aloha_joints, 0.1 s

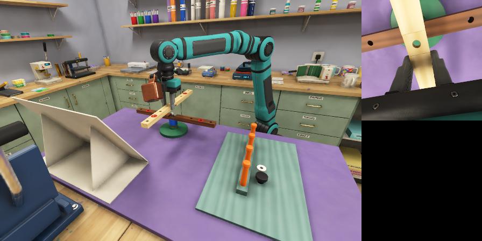R joints 26 15 75 0 89 -33, 741 -327 143, 0 0 -100, -13 99 0, 29. Camera 1284 119 440, -72 -51 -47, -56 83 -5
[0.449, 0.269, 1.313, 0.004, 1.556, -0.577, 0.27]

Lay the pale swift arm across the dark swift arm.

[0.451, 0.268, 1.332, 0.000, 1.537, -0.579, 0.17]
